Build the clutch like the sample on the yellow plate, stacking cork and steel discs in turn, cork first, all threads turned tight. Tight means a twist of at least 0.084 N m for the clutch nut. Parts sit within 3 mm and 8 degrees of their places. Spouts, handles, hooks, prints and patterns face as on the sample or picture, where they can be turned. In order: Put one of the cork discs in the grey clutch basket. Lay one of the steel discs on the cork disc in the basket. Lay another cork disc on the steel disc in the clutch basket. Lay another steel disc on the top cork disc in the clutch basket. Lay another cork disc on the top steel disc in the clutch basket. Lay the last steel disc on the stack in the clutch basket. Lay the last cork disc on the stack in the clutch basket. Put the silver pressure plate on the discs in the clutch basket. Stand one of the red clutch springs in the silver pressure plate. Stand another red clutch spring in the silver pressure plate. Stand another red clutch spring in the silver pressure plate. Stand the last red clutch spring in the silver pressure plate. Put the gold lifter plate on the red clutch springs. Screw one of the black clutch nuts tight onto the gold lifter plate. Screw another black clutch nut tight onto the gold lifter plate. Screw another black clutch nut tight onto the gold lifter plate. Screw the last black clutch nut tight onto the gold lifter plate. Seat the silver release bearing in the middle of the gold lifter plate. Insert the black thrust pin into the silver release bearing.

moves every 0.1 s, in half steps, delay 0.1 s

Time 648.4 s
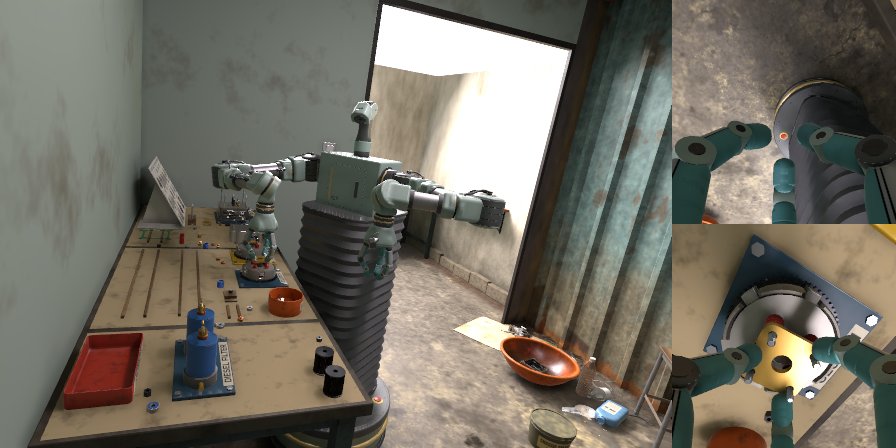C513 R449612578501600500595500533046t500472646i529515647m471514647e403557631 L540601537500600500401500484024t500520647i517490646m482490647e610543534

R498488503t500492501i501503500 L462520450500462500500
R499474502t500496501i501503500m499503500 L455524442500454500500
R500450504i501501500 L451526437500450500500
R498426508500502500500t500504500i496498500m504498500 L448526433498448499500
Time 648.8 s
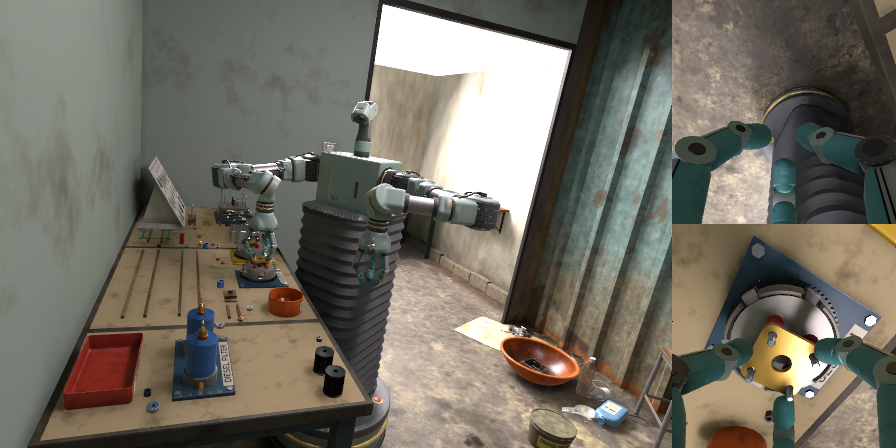C513 R449610578501600500595499533054t500465647i530518647m470518647e402555630 L534605529500600501407500464024t500520647i517490646m482490647e603545531

R486414524500504500500t500512500i490494500m510494500 L448526433498448499500
R471414546500508500500t500512500i490494500m510494500 L448526433497450501500
R452430576500514500500 L449526436499450502500
R435448601500520500500t500504498i495497498m506496498 L449526436497450501500
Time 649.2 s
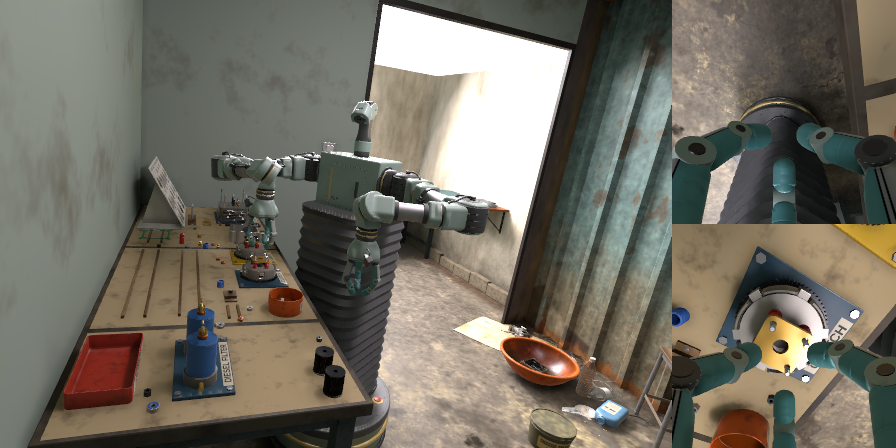C513 R447598581501600500595500530034t500476647i522513647m478513647e399547635 L526609518500600500420500440024t500520647i517490646m482490647e595548528

R424472620500524500500t500503500i498498500m503498500 L449524436498448499500
R420490627502524501500t500503499i497498499m503498499 L447526435498448499500
R418506631503524499500t500506498i493496497m507496497 L448526433500448500500
R421514630503524499500t500501500i499500500m501499500 L450528434500448500500
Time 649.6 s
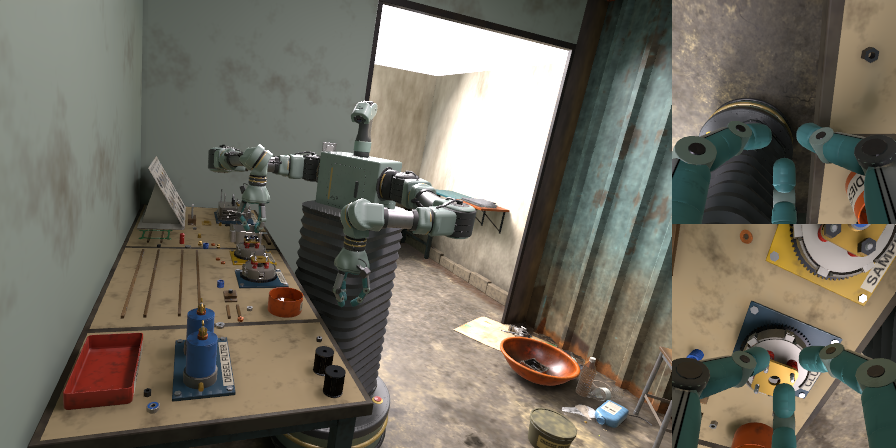C513 R435593599500600499598500518024t500480646i518510646m483510646e391546656 L518614508500600500440500420024t500520647i517490646m482490647e585551525

R422522628501524498500t500503500i496498499m504497499 L451526433499448502500
R424526625502524501500t500498502i502501502m497502502 L450526434497450501500
R431528613502522501500t500501500i498499500m502499500 L452524438497452501500
R441526595502518501500t500498501i502501502m497502502 L458522444498458499500
